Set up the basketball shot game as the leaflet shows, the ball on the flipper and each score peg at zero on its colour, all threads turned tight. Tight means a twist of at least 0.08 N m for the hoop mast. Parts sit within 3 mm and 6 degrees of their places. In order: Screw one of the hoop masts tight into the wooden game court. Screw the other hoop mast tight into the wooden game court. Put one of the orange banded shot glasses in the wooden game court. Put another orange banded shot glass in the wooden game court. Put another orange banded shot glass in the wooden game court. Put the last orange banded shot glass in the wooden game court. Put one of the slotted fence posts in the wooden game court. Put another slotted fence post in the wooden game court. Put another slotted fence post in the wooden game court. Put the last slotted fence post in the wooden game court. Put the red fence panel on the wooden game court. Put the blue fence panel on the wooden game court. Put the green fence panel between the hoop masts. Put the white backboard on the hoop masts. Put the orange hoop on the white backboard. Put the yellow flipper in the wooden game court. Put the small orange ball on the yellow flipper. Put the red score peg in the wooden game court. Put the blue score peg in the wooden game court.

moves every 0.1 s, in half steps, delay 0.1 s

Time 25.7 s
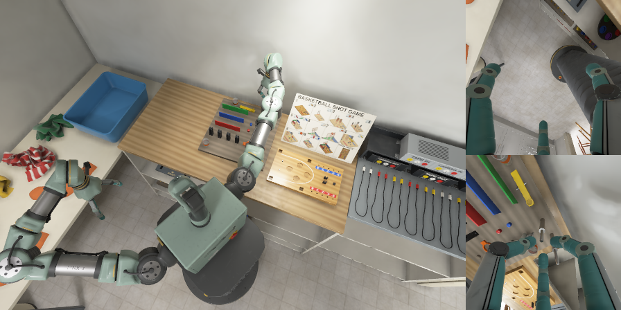C561 R554772501500600499599500514028t500478647i519511647m481511647e547717431 L372737335500600500571500570142t500582647i571459647m429459647e350692270

hold
hold
hold
hold
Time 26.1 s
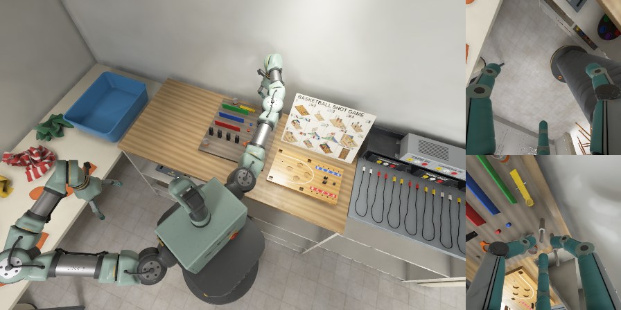C561 R554773501500600500599500514028t500478647i519511647m481511647e548717430 L372737335500600500571500570142t500582647i571459647m429459647e350692269

R497514495
R496536493500498500500
R496568493
R499586494
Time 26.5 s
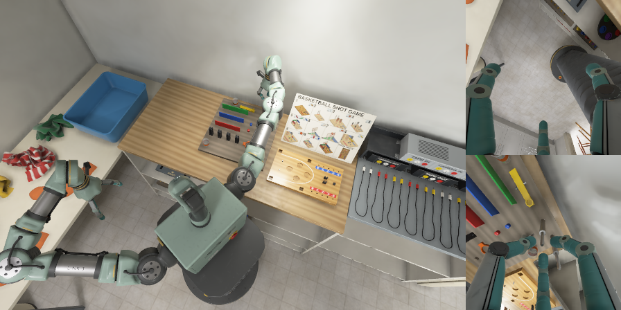C561 R554777501500600500599500515028t500478647i519511647m481511647e549718430 L372737335500600500571500570142t500582647i571459647m429459647e350692270

R500586496
R500572496
R498542496
hold
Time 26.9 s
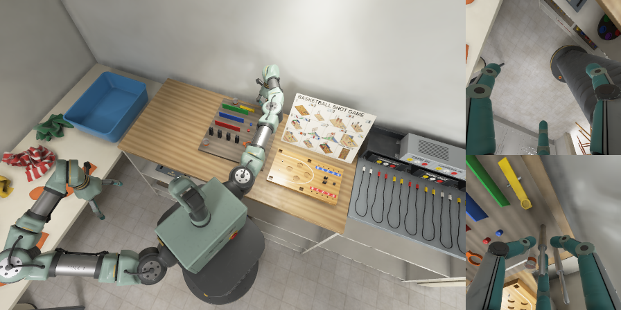C561 R554791501500600499599500515028t500478647i519511647m481511647e549725430 L372737335500600500571500570142t500582647i571459647m429459647e350692270

R500500496
hold
hold
hold
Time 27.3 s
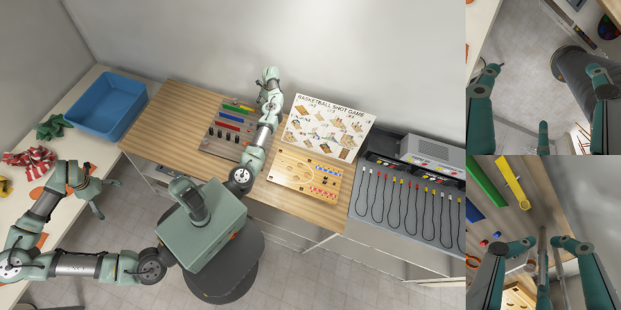C561 R554792501500600500599500515028t500478647i519511647m481511647e549726430 L372737335500600500571500570142t500582647i571459647m429459647e350692269

hold
R499494494
R497492490
hold
hold
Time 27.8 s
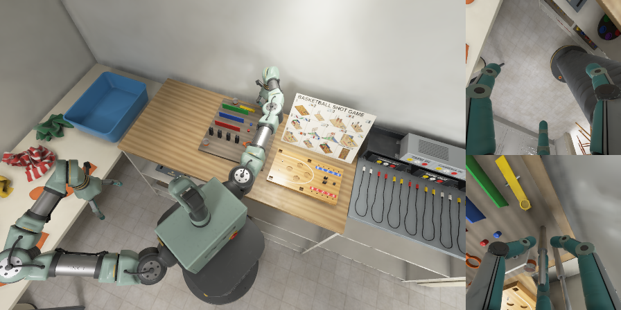C561 R553792500500600500599500515028t500478647i519511647m481511647e551726430 L372737335500600500571500570142t500582647i571459647m429459647e350692270

hold
hold
Rt500504500i496498500m504498500
Rt500505500
Rt500505500i495497500m505497500
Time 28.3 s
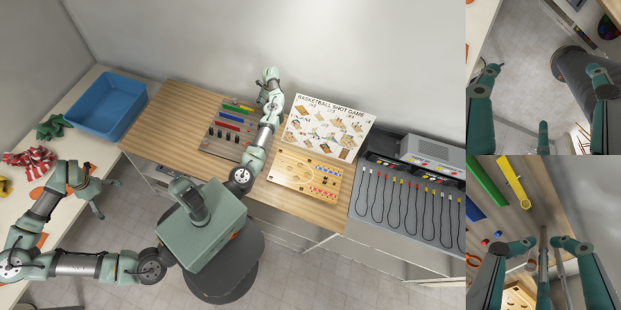C561 R553792500500600499599500515023t500480647i517510647m483510647e551726430 L372737335500600500571500570142t500582647i571459647m429459647e350692270

Rt500505500i495497500m505497500
Rt500505500i495497500m505497500
Rt500505500i495497500m505497500
Rt500501500i499500500m505497500
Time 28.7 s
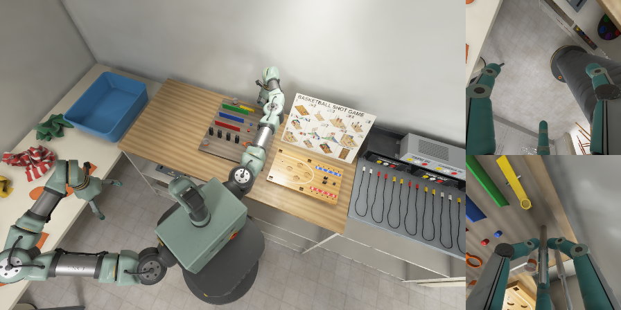C561 R553792500500600500599500515014t500485647i513507647m487507647e551726430 L372737335500600500571500570142t500582647i571459647m429459647e350692270

Rt500506497i492495495m508495495
Rt500512493i484490489m516491489
Rt500513493i483490489
R498494496i484491491m514492491
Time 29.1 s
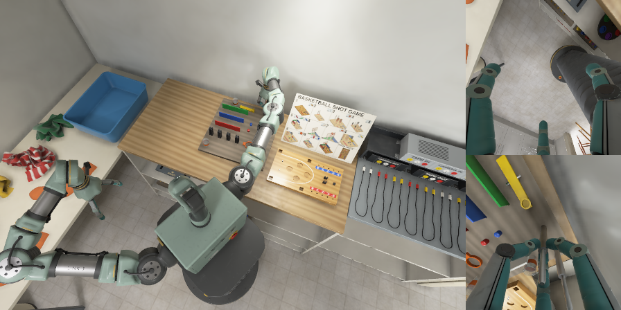C561 R553792500500600499599500515010t500486646i512506646m490506646e551726430 L372737335500600500571500570142t500582647i571459647m429459647e350692270

R500484496
R500472496i485491491
R499464494
R499464494
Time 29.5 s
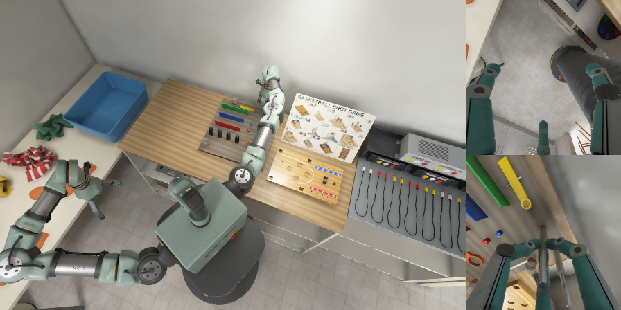C561 R553790500500600500599500515010t500486646i512507646m489506646e551725430 L372737335500600500571500570142t500582647i571459647m429459647e350692270

R499472494i484491490m515491491
Rt500514493i482489489m517490489
Rt500516491i480488486m519489487
Ri479488486m519488486
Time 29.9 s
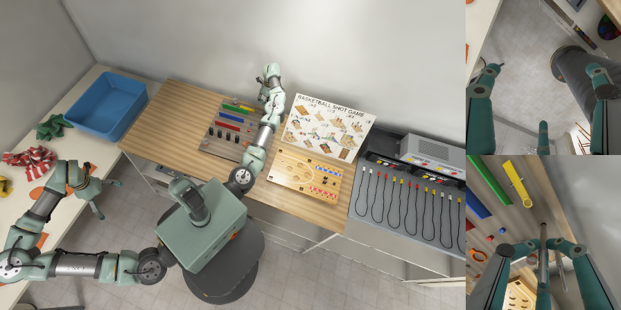C561 R553786500500600500599500515010t500486646i511506646m490506646e551723429 L372737335500600500571500570142t500582647i571459647m429459647e350692269

hold
R500492496t500516491
R500478496
R499456494
R503428485
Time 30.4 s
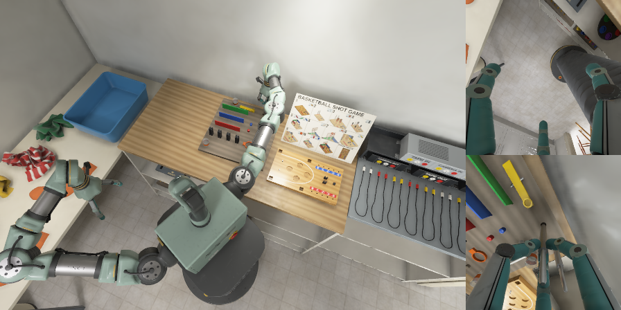C561 R553785500500600499599500515010t500486646i511507646m490506646e551722429 L372737335500600500571500570142t500582647i571459647m429459647e350692270

R511410469e534460478
R529418442500490500500
R543440413500478500500
R553474389500470500500
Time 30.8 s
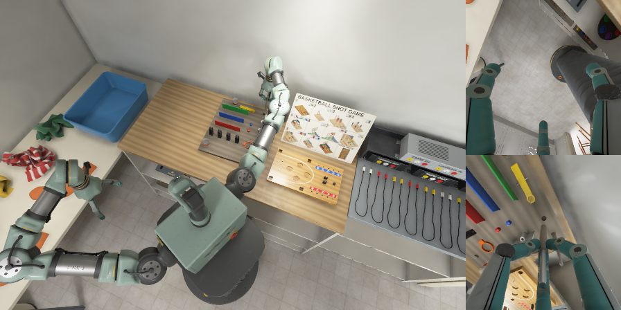C561 R555773497500600500599500516010t500486646i511507646m490506646e557718426 L372737335500600500571500570142t500582647i571459647m429459647e350692269

R557496379500468500500
R555508375500470500500e593588409
R553510371498470501500e583568403
R547508368497470499500e580536393
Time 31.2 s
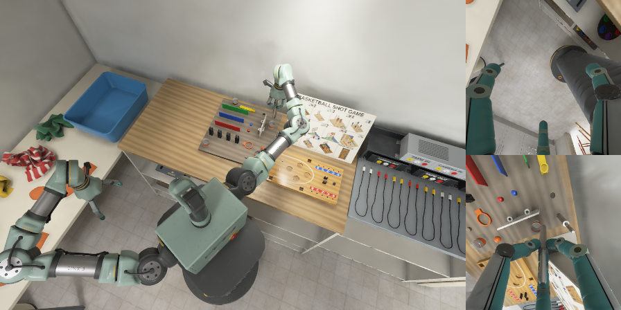C561 R564771478500600501594500533010t500486646i511507646m490506646e577731411 L373737335500600500571500570142t500582647i571459647m429459647e350692270

R541506362497468499500e578510385
R531506360497468499500e573494379
R524506359498468501500e566484374
R514506360498470501500e555480375
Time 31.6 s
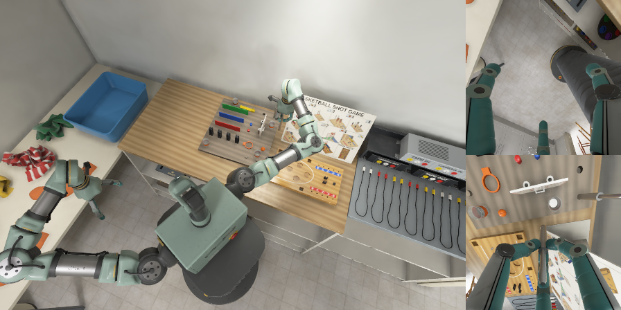C561 R572773456500600500587500550010t500486646i511507646m490506646e591736392 L372737335500600500571500570142t500582647i571459647m429459647e350692270

R506506359498470501500e547472372
R499508359497470499500e537462375
R497510362498470501500e528464375
R496516378498474501500i480487486m519488487
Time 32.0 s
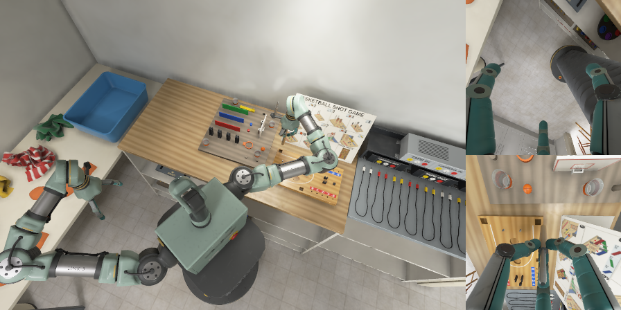C561 R574775430501600500575500566010t500486646i511507646m490506646e602730364 L372737335500600500571500570142t500582647i571459647m429459647e350692270

R496524401499478503500
R498532436498486501500
R499532467
R499524489
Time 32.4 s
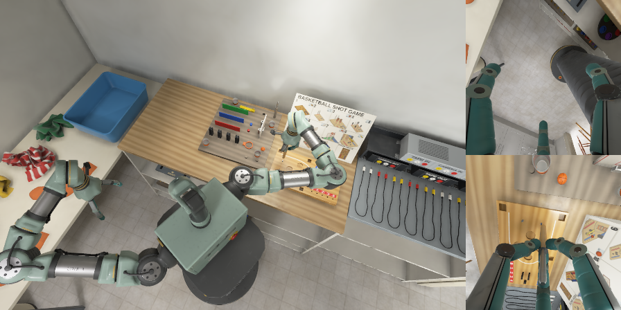C561 R574780414500600500567500575010t500486646i511506646m490506646e603731351 L372737335500600500571500570142t500582647i571459647m429459647e350692270

R499514498
hold
R501500497
hold
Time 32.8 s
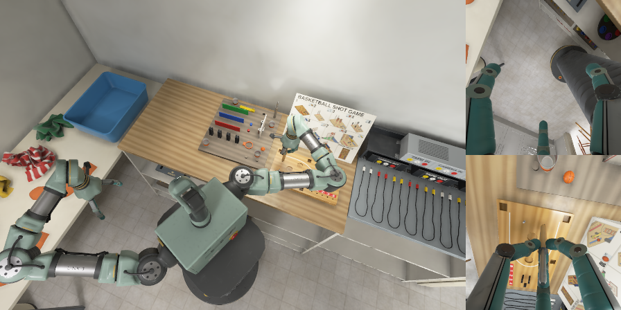C561 R574783414500600499566501575010t500486646i511506646m490506646e603732351 L372737335500600500571500570142t500582647i571459647m429459647e350692270

hold
hold
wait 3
R502498499
hold
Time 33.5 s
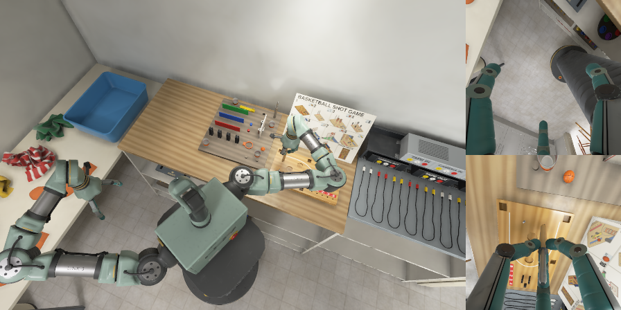C561 R574783414500600499566501575010t500486646i511506646m490506646e603732351 L372737335500600500571500570142t500582647i571459647m429459647e350692270

hold
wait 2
R501498497503500501500
R501500497
R501504497
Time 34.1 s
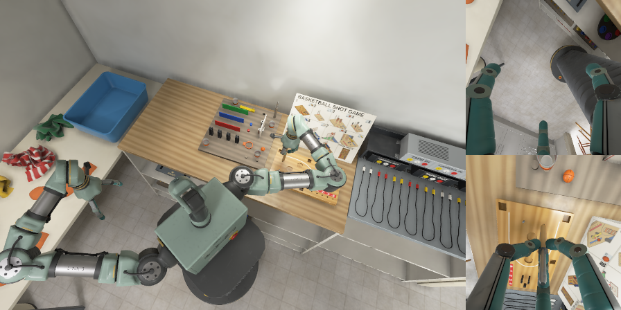C561 R574783414500600499566501575010t500486646i511506646m490506646e603732351 L372737335500600500571500570142t500582647i571459647m429459647e350692270

R501506497e500510500
R501508497e500512500
Re500510500
Ri480487486m518487487
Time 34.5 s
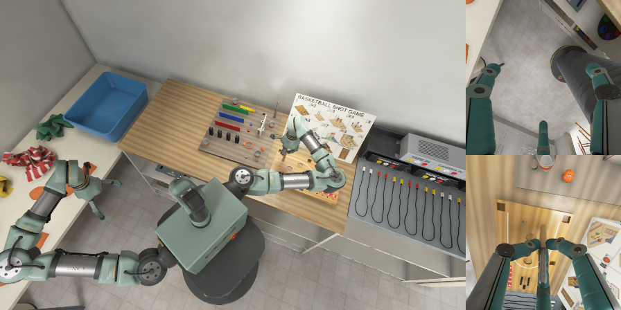C561 R574785414500600500566500575010t500486646i511506646m490506646e603733351 L372737335500600500571500570142t500582647i571459647m429459647e350692270

hold
hold
hold
R500502496
R499506498502508499500
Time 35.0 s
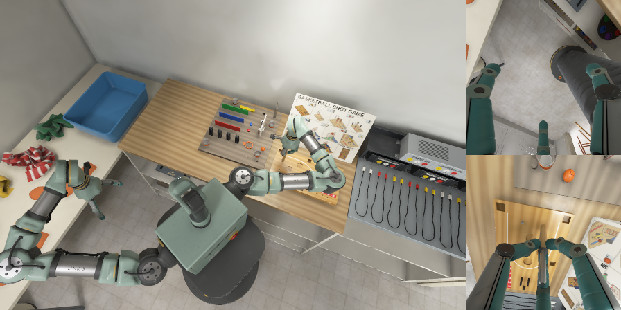C561 R574785414500600500566500575010t500486646i511506646m490506646e603734351 L372737335500600500571500570142t500582647i571459647m429459647e350692270

R499506498502546499500e497522504
R501502497500590500500e495538507
R500498496500624500500
R500498496500638500500
